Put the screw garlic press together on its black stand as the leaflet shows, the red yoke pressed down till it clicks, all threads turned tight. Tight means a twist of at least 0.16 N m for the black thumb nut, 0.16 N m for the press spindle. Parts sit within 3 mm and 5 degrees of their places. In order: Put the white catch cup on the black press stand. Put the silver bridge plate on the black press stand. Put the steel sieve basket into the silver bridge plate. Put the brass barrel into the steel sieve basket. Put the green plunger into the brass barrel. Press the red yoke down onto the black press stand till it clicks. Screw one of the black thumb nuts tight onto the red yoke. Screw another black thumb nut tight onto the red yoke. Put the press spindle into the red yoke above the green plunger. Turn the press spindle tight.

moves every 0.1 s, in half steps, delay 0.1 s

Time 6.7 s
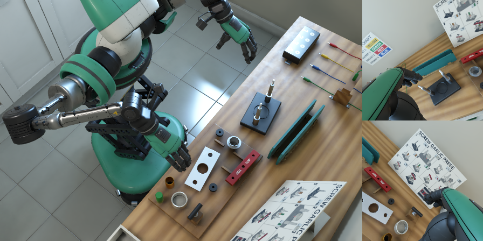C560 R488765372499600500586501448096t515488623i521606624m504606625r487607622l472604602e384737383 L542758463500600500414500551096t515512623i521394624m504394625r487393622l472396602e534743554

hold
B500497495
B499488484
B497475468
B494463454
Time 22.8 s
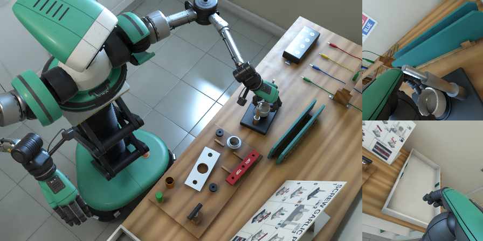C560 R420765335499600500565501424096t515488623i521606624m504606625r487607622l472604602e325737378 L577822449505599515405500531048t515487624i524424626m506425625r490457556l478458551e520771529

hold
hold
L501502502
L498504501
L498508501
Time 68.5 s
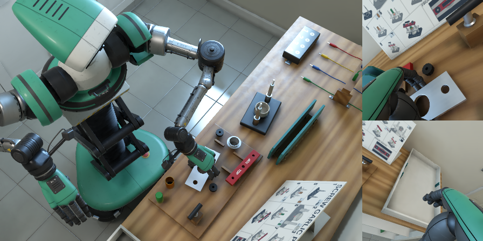C560 R420765335499600500565501424096t515488623i521606624m504606625r487607622l472604602e325737378 L515830384505600507413501549064t515495624i524417625m506416626r490460566l479461560e523775472

Li500490500
Li500493500
hold
Li500498500
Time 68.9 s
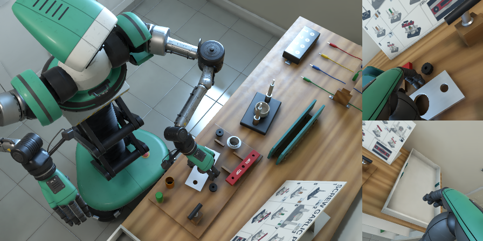C560 R420765335499600500565501424096t515488623i521606624m504606625r487607622l472604602e325737378 L514830384504600508413500549074t515497624i523406625m506410626r490460566l479461560e523775472

hold
Li500501500
Lt500494500i500504500m500505500
L503506501i500505500
L503508501501498502500i500506500m500505500
Lt500501500i500506500m500505500
Li500507500m500505500
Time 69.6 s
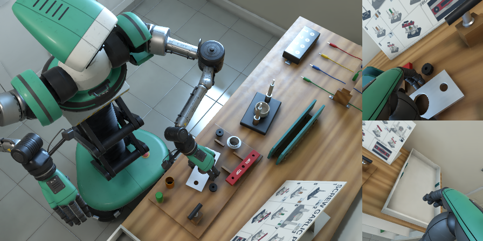C560 R420765335499600500565501424096t515488623i521606624m504606625r487607622l472604602e325737378 L515830384504600508413500549066t515492624i524408625m506415626r490460566l479461560e523775472

L499508503t500501500m500505500
Li500507501m500500499
Li500507501m500499500
hold
Li500506500
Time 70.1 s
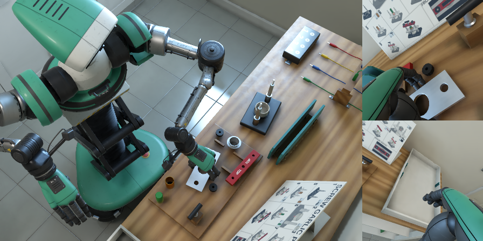C560 R420765335499600500565501424096t515488623i521606624m504606625r487607622l472604602e325737378 L515830384504600507413500549066t515494624i524410625m507416625r490460566l479461560e523775472

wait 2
L497508504t500503500i500500501m500494500
L495510504504502503500m500493500
Lm500493500
Lm500498499
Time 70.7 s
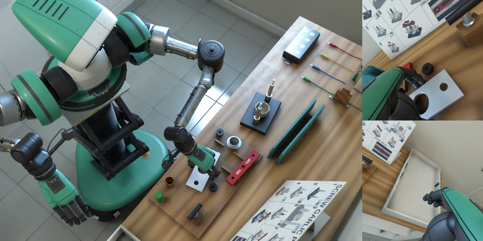C560 R420765335499600500565501424096t515488623i521606624m504606625r487607622l472604602e325737378 L515830384505600507413500549073t515496624i524408625m507409626r490460566l479461560e523775472

hold
Li500503500m500501500
hold
Lt500494500i500505500m500505500
L501514502504500505500i500506500m500505500
L501516502i500507500m500505500
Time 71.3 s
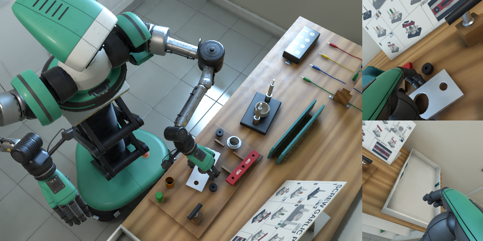C560 R420765335499600500565501424096t515488623i521606624m504606625r487607622l472604602e325737378 L515830384505600507413500549067t515493624i524409625m507413625r490460566l479461560e523775472

L499518503t500495500m500505500
L499518503t500501500i500508501m500505500
Lm500501500
Lm500499500
Lt500499500m500499500
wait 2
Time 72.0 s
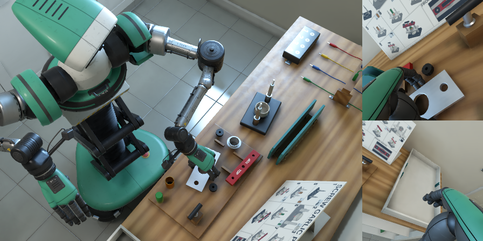C560 R420765335499600500565501424096t515488623i521606624m504606625r487607622l472604602e325737378 L515830384505600507413501549066t515493624i523410625m507415625r490460566l479461560e523775472

Lt500492500i500505501m500503500
Lt501478498i500512500m499510498r500500497l500500498
Lt502466494i499519499m499516496
Lt503465493i499522499m499518496r500500497l501500497
Lt502466492i499523498m500523495r500500497l501499497
L497514504t502466492m500524495r500500497
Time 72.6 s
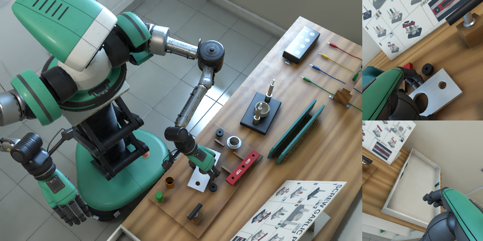C560 R420765335499600500565501424096t515488623i521606624m504606625r487607622l472604602e325737378 L515830384504600507413500549058t516487624i523412625m505414625r490460563l479461557e523775472

L498492505r500500497l500500498
L499462507t501466492r500500497l500500498e503478505
L509422514e506462517
L520394524t502463491i499518499r500499497l500499498e508456527
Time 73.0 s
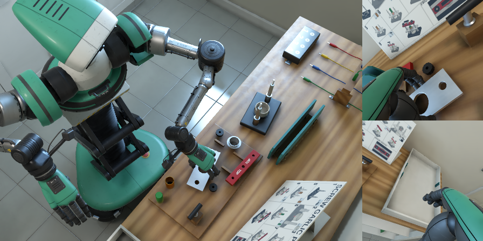C560 R421765335499600500565501424096t515488623i521606624m504606625r487607622l472604602e325737378 L515826385503600509413498549058t515489625i524415625m506416625r490460559l479460554e524772474

L535390541499500503500e512458548
L549400552e513464565
L564416565498500501500t501463491r499499499l500499499
L570434573498500501500
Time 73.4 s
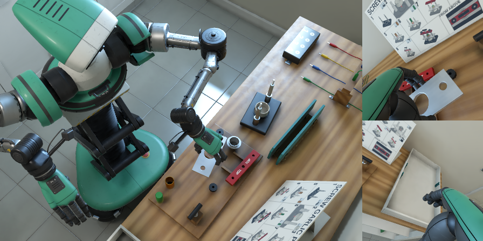C560 R420765335499600500565501424096t515488623i521606624m504606625r487607622l472604602e325737378 L523805393502600508413498549058t515489625i524415626m506416625r490459557l479460552e526764485

L575448579
L577456583498500501500r500499499l500499499
L581466586498500501500
L581470586498500501500e490504591
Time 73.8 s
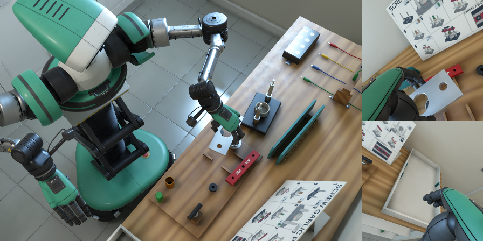C560 R420765335499600500565501424096t515488623i521606624m504606625r487607622l472604602e325737378 L538796409501600506413498549058t515488624i524415626m506416625r490458556l478458551e527765504

L583472587498500501500e485500585
L582472585498500501500
L581472586496500502500
L581474586
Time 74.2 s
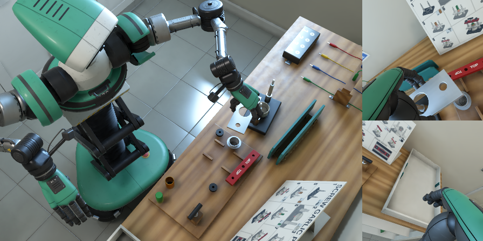C560 R420765335499600500565501424096t515488623i521606624m504606625r487607622l472604602e325737378 L555790426500600504413498549058t515488624i524415626m506416626r490458556l478458551e523766520

L582478587497500499500
L579486582497498499500
L561510564
L539532541498500501500
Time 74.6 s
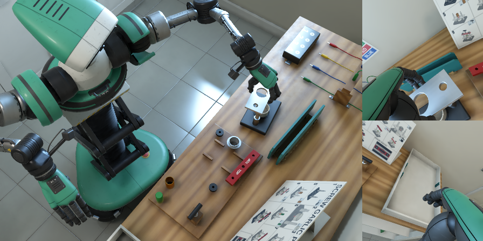C560 R420765335499600500565501424096t515488623i521606624m504606625r487607622l472604602e325737378 L571787443500600502413499549058t514488624i524415626m506416626r490458556l478458551e520768529

L518532520
hold
hold
hold
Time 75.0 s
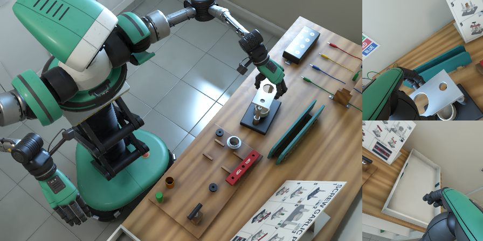C560 R421765335499600500565501424096t515488623i521606624m504606625r487607622l472604602e325737378 L575792447499600502413499549058t514488624i524415626m506416626r490458556l478458551e518769531

hold
L498510496499504498500
L497522495498506496500
L496536497498506496500
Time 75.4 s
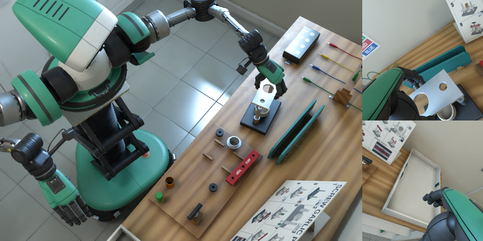C560 R420765335499600500565501424096t515488623i521606624m504606625r487607622l472604602e325737378 L574793446500600501414499551058t514488624i524415626m506416626r490458556l478458551e518769532

L497536499
L498526501
L500508500
hold
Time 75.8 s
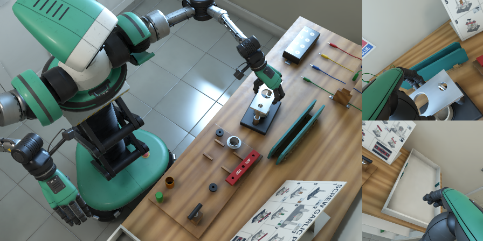C560 R420765335499600500565501424096t515488623i521606624m504606625r487607622l472604602e325737378 L574799446502600501415501552058t514488624i524415626m506416626r490458556l478458551e517770534

hold
Lt503463491i498518498m500522494r500499500
hold
L498500501
L499502503
L499506503
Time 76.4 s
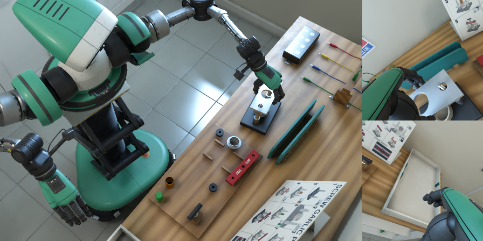C560 R420765335499600500565501424096t515488623i521606624m504606625r487607622l472604602e325737378 L574799446502600501415501552058t515488624i523415625m506416625r490457556l478458551e517770534

L500508500
L500510500
L500510500
L498510501
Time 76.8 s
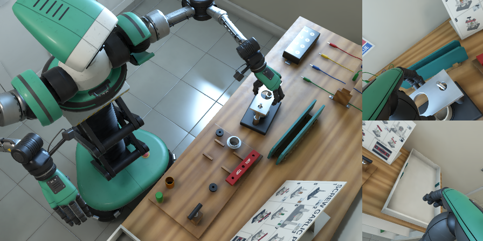C560 R420765335499600500565501424096t515488623i521606624m504606625r487607622l472604602e325737378 L574801446502600501415501552058t515488624i523415625m506416625r490457556l478458551e517770534

L498510501
L500510500
L500510500
L500510500
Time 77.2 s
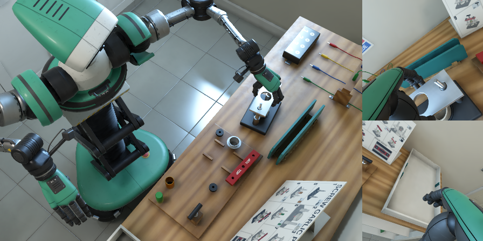C560 R420765335499600500565501424096t515488623i521606624m504606625r487607622l472604602e325737378 L574804446502600501415501552058t515488624i523415625m506416625r490457556l478458551e517770535

L498510501
L500508500
L500508500
L500510500
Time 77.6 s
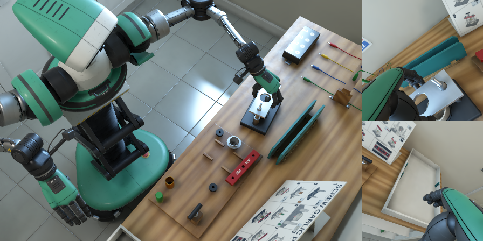C560 R420765335499600500565501424096t515488623i521606624m504606625r487607622l472604602e325737378 L574806446502600501415501552058t515488624i523415625m506416625r490457556l478458551e516771535

L498510501
L498510501
L500510500
L500510500
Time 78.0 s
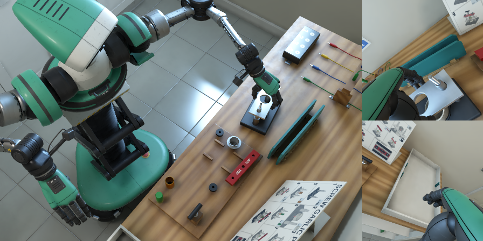C560 R420765335499600500565501424096t515488623i521606624m504606625r487607622l472604602e325737378 L574808446502600501415501552058t515488624i523415625m506416625r490457556l478458551e516771535

L500508500
L498508501
L498510501
L500510500
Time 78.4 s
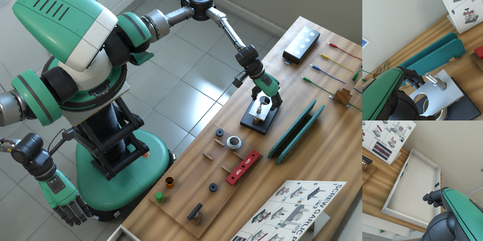C560 R420765335499600500565501424096t515488623i521606624m504606625r487607622l472604602e325737378 L574811446502600501415501552058t515488624i523415625m506416625r490457556l478458551e516771536

L500510500
L500510500
L498510501
L500508500
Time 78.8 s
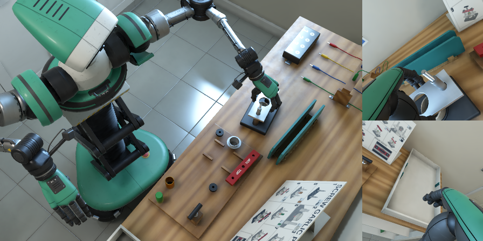C560 R420765335499600500565501424096t515488623i521606624m504606625r487607622l472604602e325737378 L574813446502600501415501552058t515488624i523415625m506416625r490457556l478458551e516772536

L500508500
L500510500
L498510501
L498510501
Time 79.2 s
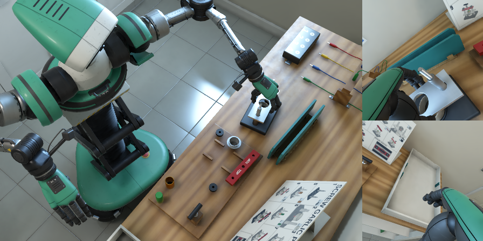C560 R420765335499600500565501424096t515488623i521606624m504606625r487607622l472604602e325737378 L574815446502600501415501552058t515488624i523415625m506416625r490457556l478458551e516772536

L500510500
L500510500
L500508500
hold
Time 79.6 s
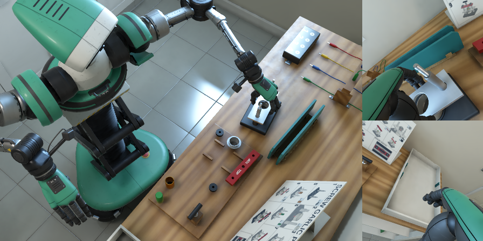C560 R420765335499600500565501424096t515488623i521606624m504606625r487607622l472604602e325737378 L574818446501600501415501552058t515488624i523415625m506416625r490457556l478458551e516772536

hold
L500502500t503472495i498514499m500517497
Lt501490499i499505500m500506499
Lt500501500i500499500m500499500
Lt500501500m500499500
Lt500501500i500498500m500498500
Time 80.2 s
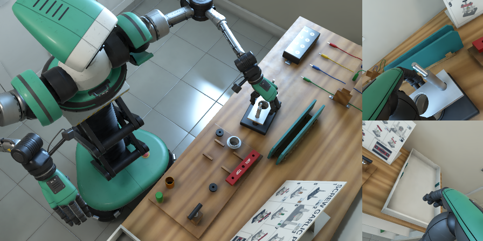C560 R420765335499600500565501424096t515488623i521606624m504606625r487607622l472604602e325737378 L574818446502600501415501552062t515491624i523414625m506415626r490457556l478458551e516772536

Lt500501500i500498500m500498500
Lt500505500i500494500m500494500r500501501l500501501
Lt500507500m500495500r500500503l500500503
Lt500504500i500498500m500498500r500501504l500501504
Lt501500500i501502500m500502500r500501503l501502506
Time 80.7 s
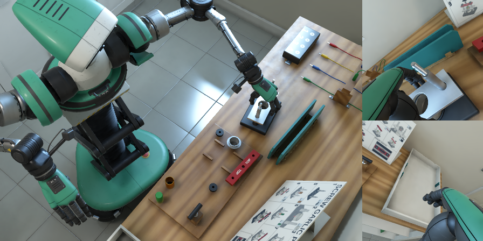C560 R420765335499600500565501424096t515488623i521606624m504606625r487607622l472604602e325737378 L574818446502600501415501552073t515497624i523408625m506409626r490457558l478458553e516772536

L498494501t500498500i501504500r500503504
L497466499t500498500r500502504l500500502
L496434497l500500502
L490408487500504500500r500500502
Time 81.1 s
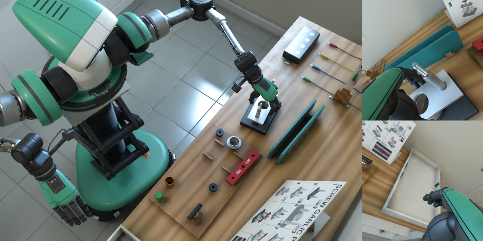C560 R420765335499600500565501424096t515488623i521606624m504606625r487607622l472604602e325737378 L574814446502600501415501552069t515495624i524412625m506411626r490460563l478460558e516771536

L476402474501506502500r500500502
L458420449499512503500r500500502
L442454430499516503500l501501501e521484461
L434496418500520500500e521488461
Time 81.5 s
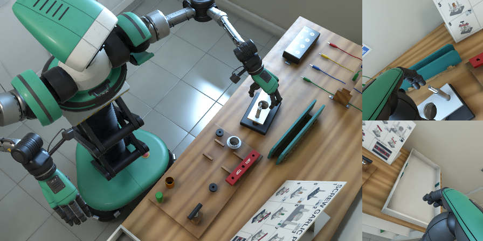C560 R420765335499600500565501424096t515488623i521606624m504606625r487607622l472604602e325737378 L568798439501600500418501557068t515495624i524412625m506411626r490460565l478460559e519769530

L432522417500520500500
L433548421501520502500
L437554424499518503500
L446572433498516501500
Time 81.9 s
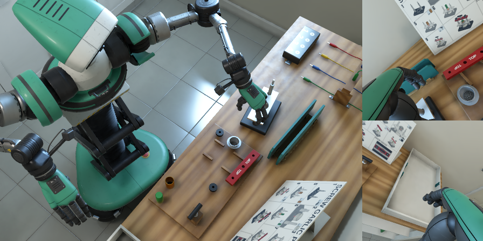C560 R420765335499600500565501424096t515488623i521606624m504606625r487607622l472604602e325737378 L555803422500600500426500568068t515495624i524412625m506411626r490460566l479461560e523769521

L454580445498514501500
L469580464
L484568481
L496542495500502500500
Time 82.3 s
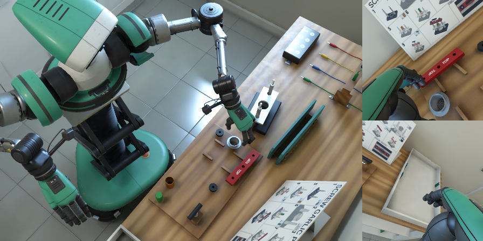C560 R420765335499600500565501424096t515488623i521606624m504606625r487607622l472604602e325737378 L547818413500600500432500573068t515495624i524412625m506411626r490460566l479461560e525773516

hold
hold
L500500500
hold
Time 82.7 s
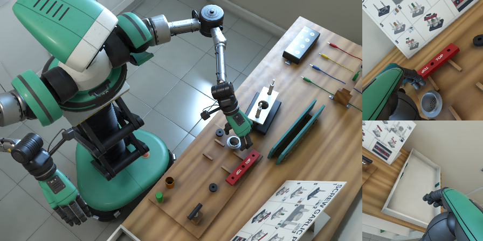C560 R420765335499600500565501424096t515488623i521606624m504606625r487607622l472604602e325737378 L546822412500600500433500574068t515495624i524412625m506411626r490460566l479461560e525773516

L500500500
L500500500t500497500i500502500m500503500
L500506500t500495500i500505500m500505500
L499512498m500505500
L497514499t500496500i500505500m500505500
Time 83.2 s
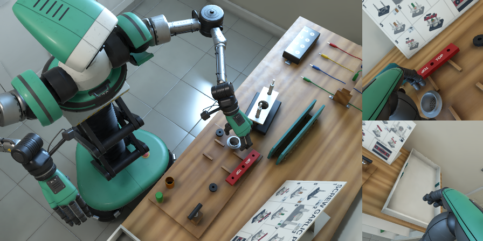C560 R420765335499600500565501424096t515488623i521606624m504606625r487607622l472604602e325737378 L546823412500600500433500574062t515492624i524415625m506415626r490460566l479461560e525774516

L500508500t500496500i500505500m500505500e500494500
L500504500t500496500i500505500m500505500
L500500500497498499500t500496500i500505500m500505500
Lt500496500i500505500m500506500
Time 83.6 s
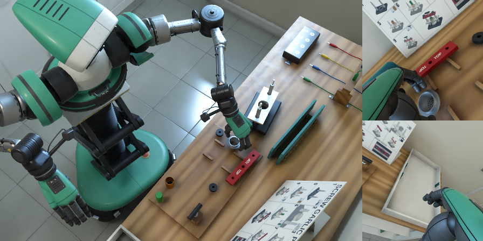C560 R420765335499600500565501424096t515488623i521606624m504606625r487607622l472604602e325737378 L546824412500600500433500574051t515487624i524421625m506421626r490460566l479461560e525773516

L500498500500500500500t500496500i500505500m500506500
L500498500t500496500i500506500m500506500
Lt500496500i500506500m500506500
Lt500496500i500506500m500506500
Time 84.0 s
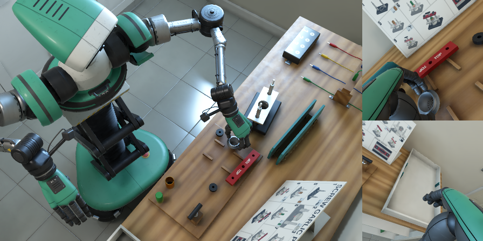C560 R420765335499600500565501424096t515488623i521606624m504606625r487607622l472604602e325737378 L546824412500600500432500574040t515483624i524428626m506427626r490460566l479461560e525773516

Lt500500499i500506500m500501499
Li500506500
Li500506500
Lt500493500i499502499m500504499l500500499
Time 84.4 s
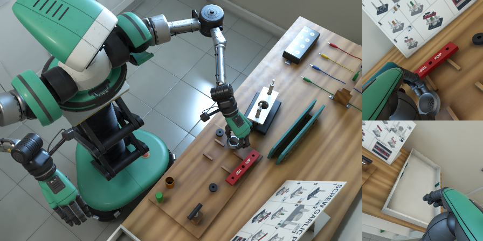C560 R420765335499600500565501424096t515488623i521606624m504606625r487607622l472604602e325737378 L546824412500600500432500574038t515484624i524433626m506429625r490460566l479461560e525773516

L501498502t501487499i499504498m500507499r500500498l500500498
L501476502t501482498i498506498m500508498r500500497l501500497
L501446502t501484497i499507498r500500497
L503412505t501485497i499510497m500507498r500500497l501499497
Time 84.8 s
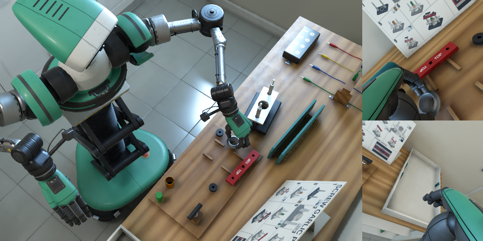C560 R420765335499600500565501424096t515488623i521606624m504606625r487607622l472604602e325737378 L546822412500600500432500574033t515480624i524432626m506432625r490460564l479461558e525772516

L505394511r500500497
L513384518r500500497l500500498
L521386525t502485497i498509498r500500497l500500498
L531392538500502500500
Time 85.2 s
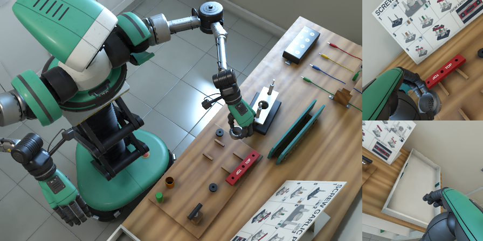C560 R420765335499600500565501424096t515488623i521606624m504606625r487607622l472604602e325737378 L548801415500600499432500573032t515481624i525433625m506433625r490460560l479461555e524768517

L542404551r500499497l500499498
L553424565
L563444576
L572470585499502498500r499499499l500499499
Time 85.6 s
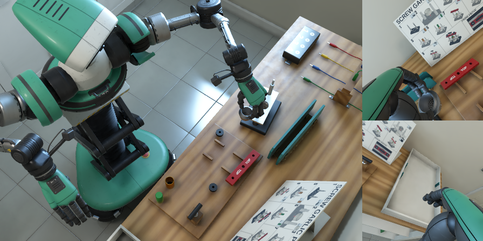C560 R420765335499600500565501424096t515488623i521606624m504606625r487607622l472604602e325737378 L557784425500600499433500574033t515480624i524433626m506433625r491460557l479460553e522766522

L573496587
L567530581
L558556570502502499500r500498499l500499499
L543586553
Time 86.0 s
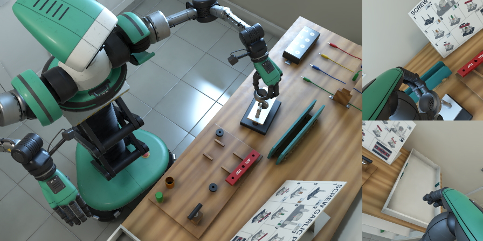C560 R420765335499600500565501424096t515488623i521606624m504606625r487607622l472604602e325737378 L571785442501600499434501575033t515480624i524433626m506433625r490459557l478459552e518768531

L529600533
L514596515
L505576506
L501542502
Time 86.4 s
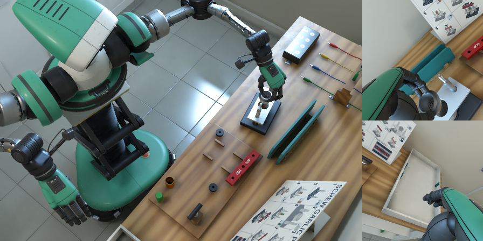C560 R420765335499600500565501424096t515488623i521606624m504606625r487607622l472604602e325737378 L577804448501600500434500575033t515480624i524433626m506433625r490457556l478458551e515771537

hold
hold
L498498501
hold
L500500500
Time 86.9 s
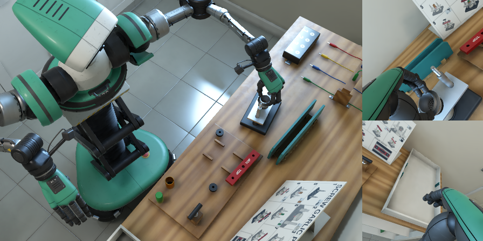C560 R420765335499600500565501424096t515488623i521606624m504606625r487607622l472604602e325737378 L576807448501600500434501575033t515480624i524433626m506433625r490457556l478458551e515771537

L503504496
L503506496
L501508497
L500510500
